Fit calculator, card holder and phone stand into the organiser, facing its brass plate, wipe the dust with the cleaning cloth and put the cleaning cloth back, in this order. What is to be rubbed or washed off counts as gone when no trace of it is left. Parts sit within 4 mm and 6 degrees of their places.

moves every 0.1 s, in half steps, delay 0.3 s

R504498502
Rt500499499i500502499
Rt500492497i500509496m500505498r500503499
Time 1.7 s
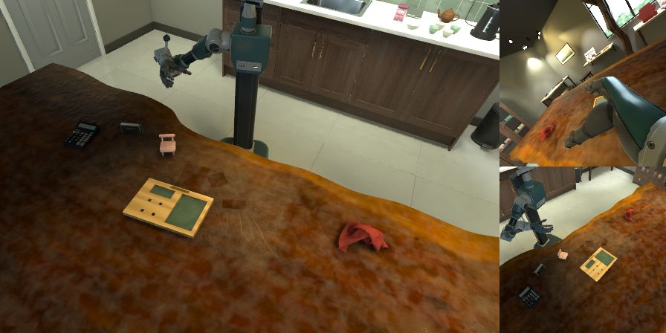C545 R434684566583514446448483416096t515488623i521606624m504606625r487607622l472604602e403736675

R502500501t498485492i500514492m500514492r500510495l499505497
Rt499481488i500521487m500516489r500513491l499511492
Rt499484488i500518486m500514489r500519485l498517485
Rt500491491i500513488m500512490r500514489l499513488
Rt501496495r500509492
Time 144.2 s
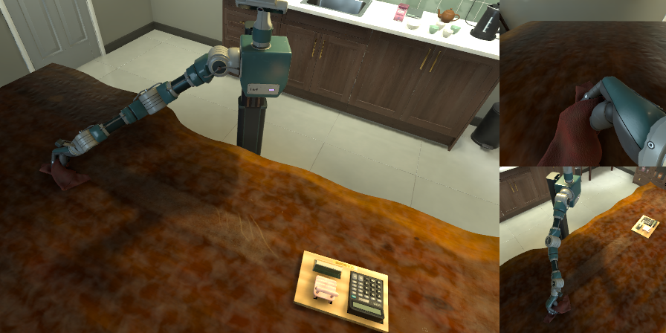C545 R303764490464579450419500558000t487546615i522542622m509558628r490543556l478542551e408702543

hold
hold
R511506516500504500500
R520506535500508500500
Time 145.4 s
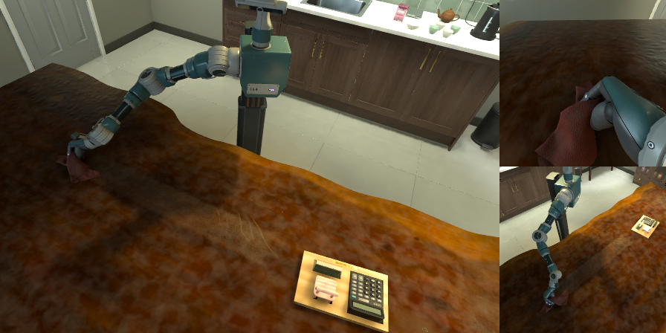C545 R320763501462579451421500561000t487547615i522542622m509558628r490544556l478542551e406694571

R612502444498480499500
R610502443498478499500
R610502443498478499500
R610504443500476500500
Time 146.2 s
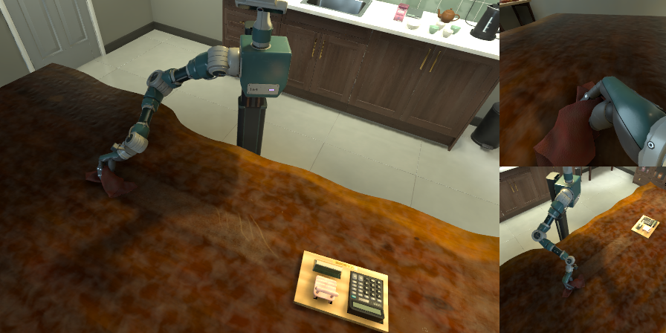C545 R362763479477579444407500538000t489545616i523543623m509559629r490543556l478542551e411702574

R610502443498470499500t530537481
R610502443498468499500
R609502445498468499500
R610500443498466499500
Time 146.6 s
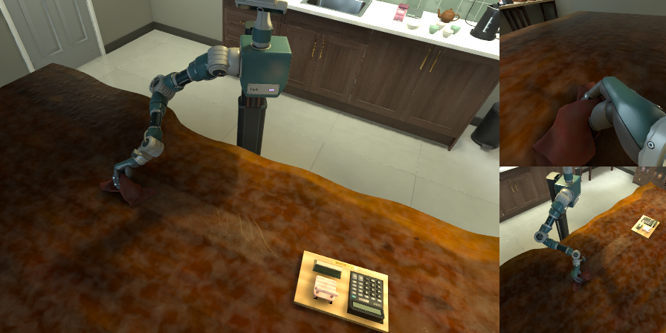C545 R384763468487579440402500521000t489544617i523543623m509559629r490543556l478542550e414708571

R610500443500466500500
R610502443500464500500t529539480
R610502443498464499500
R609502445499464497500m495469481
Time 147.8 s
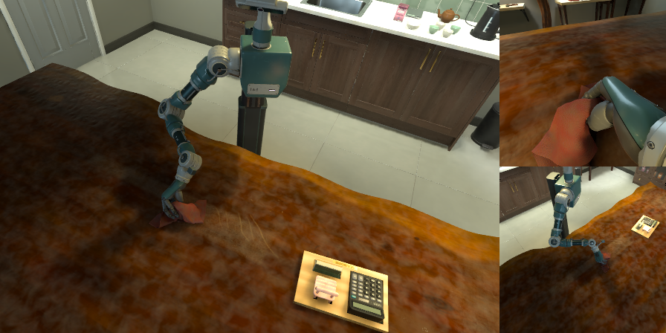C545 R447764435526579444410499456000t492541619i523545624m509559629r490543556l478542550e427724547

R609500445500468500500
R609500445498470499500
R609500445498470499500
R609500445500472500500
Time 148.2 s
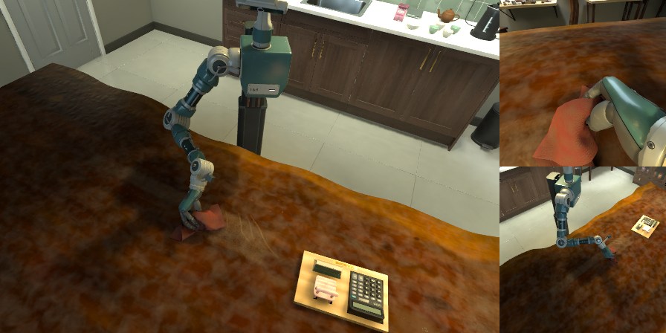C545 R469764423538579452422500438000t493540620i524545624m508559629r490543556l478542550e435727535

R608500447500474500500t526544477
R608500447500474500500
R606500446500476500500
R604500445500476500500
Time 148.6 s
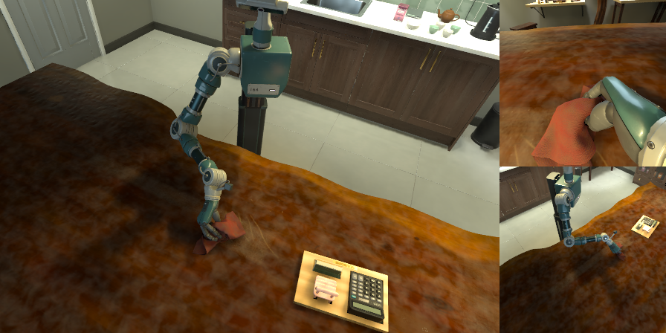C545 R490764412546579459434500425000t494539620i524546624m508559629r490543556l478542550e446729521

R606500446500478500500
R606500446499478502500
R604500447499480502500
R596500450499482502500
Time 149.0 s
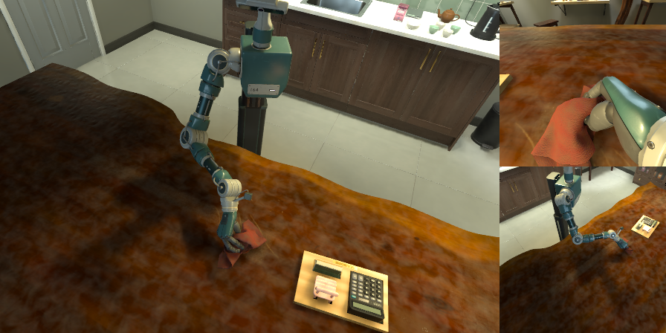C545 R512765401552579467447500415000t495538621i524546624m508559629r490543556l478542550e460727507

R581500459500486500500
R561500470498490499500t525546475
R538500482498492499500
hold
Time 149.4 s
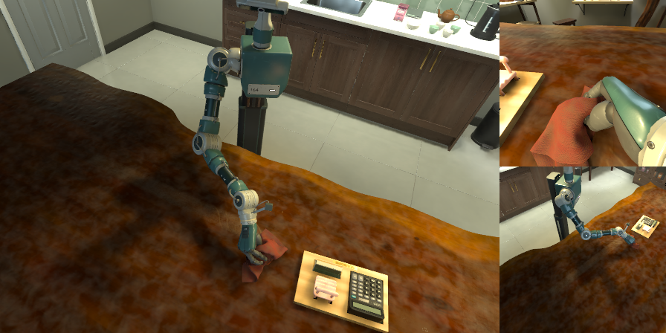C545 R530765391555579473457500410000t495537621i524546624m508559629r490543556l478542550e472722498

hold
hold
hold
hold
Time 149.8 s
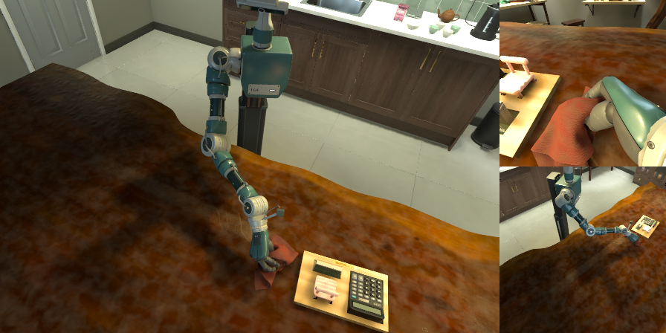C545 R539765387557578476461500408001t495537621i524546624m508559629r490543556l478542550e480718493

hold
R505502513
R514502532502494501500
R515504557502492501500
R503504578501492503500
R473504582500498500500
R433504574500506500500
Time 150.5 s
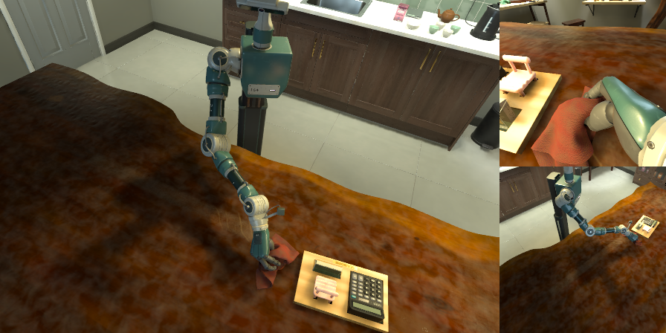C545 R541765390557579477463500407001t496537621i524546624m508559629r490543556l478542550e478721496

R403506563502514501500
R394504559502516501500
R395504557503516499500
R393504556500518500500
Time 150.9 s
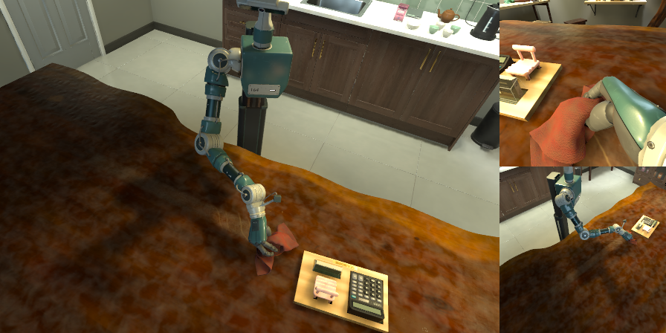C545 R533765405557579475461499408001t496537621i524546624m508559629r490543556l478542550e466729509

R392506558500520500500
R392504558502522501500
R392504558502524501500
R392504558502526501500
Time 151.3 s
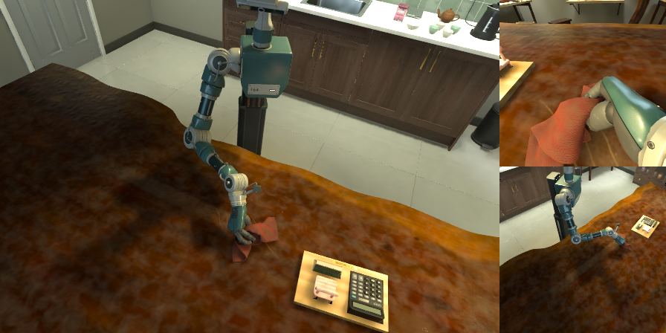C545 R512765415553579468450499414000t495538621i524546624m508559629r490543556l478542550e453733524

R392504558500526500500t526544476
R392502558500528500500
R392502558500530500500
R395502557500530500500t527543477
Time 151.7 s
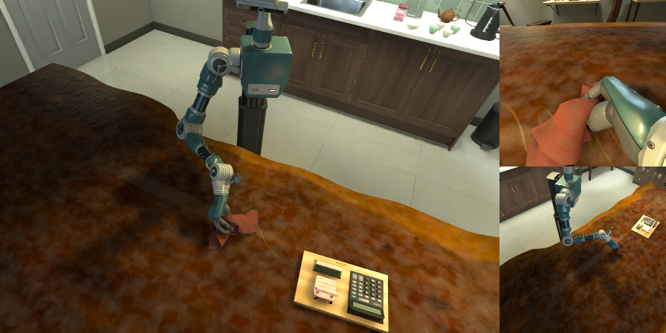C545 R491764426547579461436500423000t493539620i524546624m509559629r490543556l478542551e443733539

R395502557502532501500
R395502557502534501500
R395502557499534502500
R395502557499534502500
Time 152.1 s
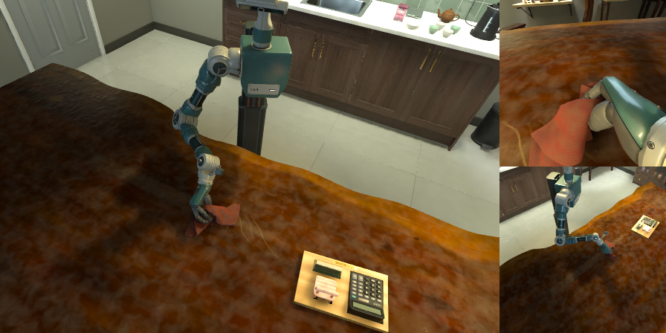C545 R472764435540579453424500435000t492540619i523545624m509559629r490543556l478542551e439732550

R395500557500536500500t528541479
R396500555500538500500
R396502555499538502500
R396500555499538502500
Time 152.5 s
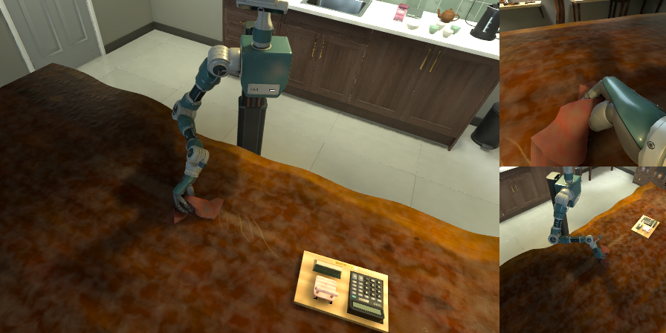C545 R448764447527579445410500456000t491542618i523544624m509559629r490543556l478542551e437729566

R396500555500538500500
R394502554500538500500t530538481
R394502554499538502500
R396500555499536502500
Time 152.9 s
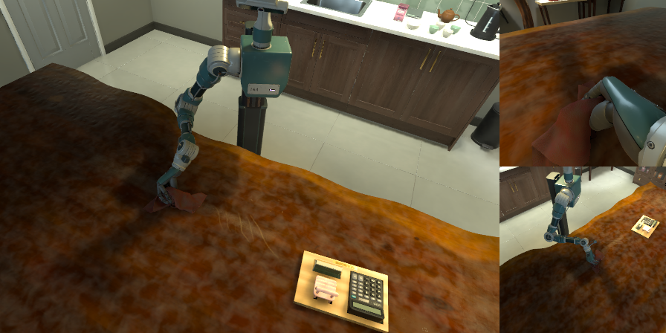C545 R427764458513579440402500479000t489544617i523543623m509559629r490543556l478542551e439728575

R396500555499536502500
R394500554499536502500
R395500552499534502500t531536482
R394500554500532500500
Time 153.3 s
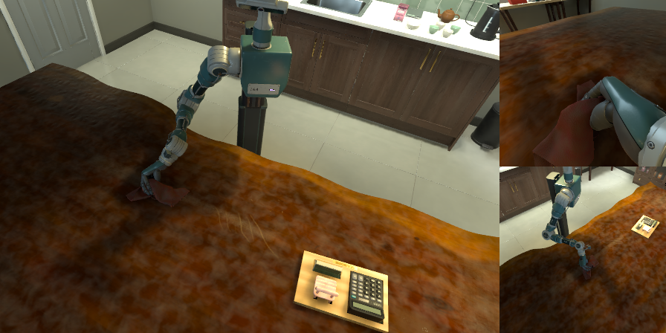C545 R406764469498579439400500503000t488546616i522542623m509558628r490543556l478542551e441728580

R394500554499532502500i494485491
R394500554501532503500t532535483
R395500552499530502500
R394500554499530502500
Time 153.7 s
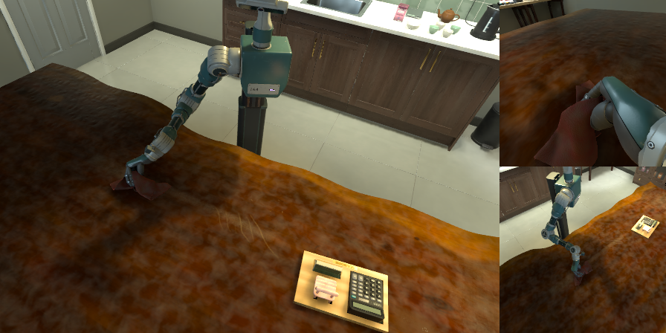C545 R384763479486579440403501524000t487547615i522541622m509557628r490543556l478542551e440727581

R394498554499528502500
R394498554499526502500
R392498553499524502500
R392498553499524502500
